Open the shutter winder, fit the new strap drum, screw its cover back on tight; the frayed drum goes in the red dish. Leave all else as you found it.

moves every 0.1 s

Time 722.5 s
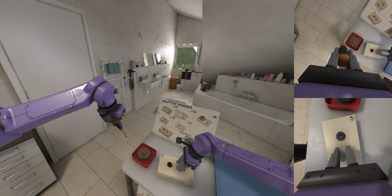C522 R543638340459591512527500596023e617578268 L466577351508592538598500479029e394550286

R500500500
hold
hold
hold
hold
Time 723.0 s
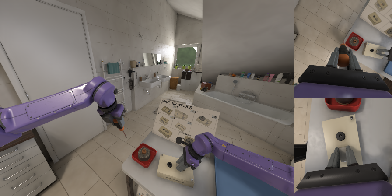C522 R543638340459591512527500596023e617578268 L466577351508592538598500479029e394550286

hold
hold
hold
hold
R500498499
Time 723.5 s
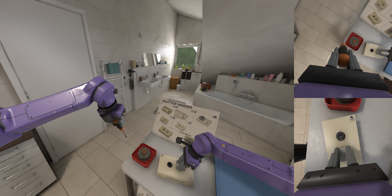C522 R543638340459591512527500596023e617578268 L466577351508592538598500479029e394550286

R500497499
R500496499500501500500
hold
hold
hold
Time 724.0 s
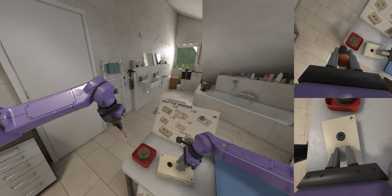C522 R543637340459591512528500596023e617578267 L466577351508592538598500479029e394550286

R500500500
hold
hold
hold
hold
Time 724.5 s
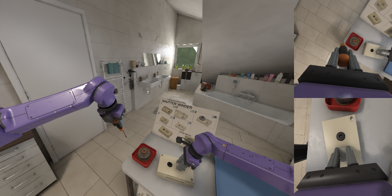C522 R543637340459591512528500596023e617578267 L466577351508592538598500479029e394550286

hold
hold
R499499499
hold
hold
hold
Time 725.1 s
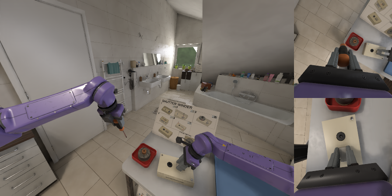C522 R543637339459591512528500596023e617578267 L466577351508592538598500479029e394550286

R501500500
R501500501
hold
R500500501500499500500
hold
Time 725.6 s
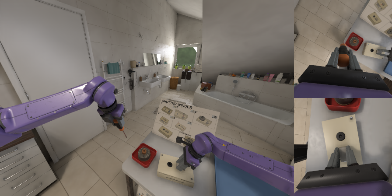C522 R543637340459591512528500596023e617578268 L466577351508592538598500479029e394550286

hold
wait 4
R501501499
hold
R501502499
R500501500
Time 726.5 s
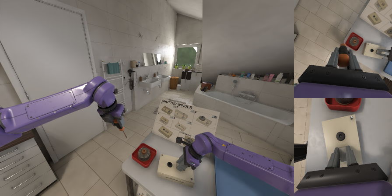C522 R543637340459591511527500596023e617578268 L466577351508592538598500479029e394550286

hold
hold
hold
R500500500500500500519
hold
